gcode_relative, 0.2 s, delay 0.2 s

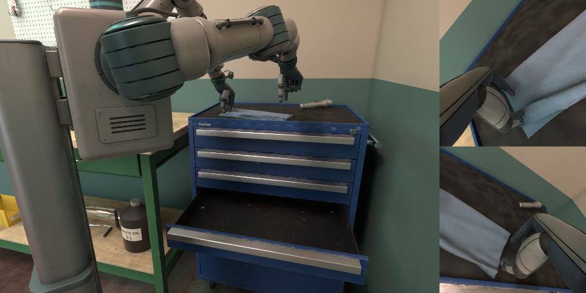R 667 186 477, -5 8 -99, 88 48 -1, 17, tips 15 22 122, 15 73 123, 7 36 87, -8 32 79, -18 32 70. L 553 433 405, -10 -6 -99, -88 -47 11, 17, tips 15 -22 122, 15 -72 123, 7 -36 87, -8 -31 78, -18 -32 70. Camera -15 -597 606, 43 85 -30, 89 -46 -2

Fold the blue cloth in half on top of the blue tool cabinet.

T2 G91 G1 X0.0 Y0.0 Z0.0 A0.0 B0.0 C0.0 S22.3
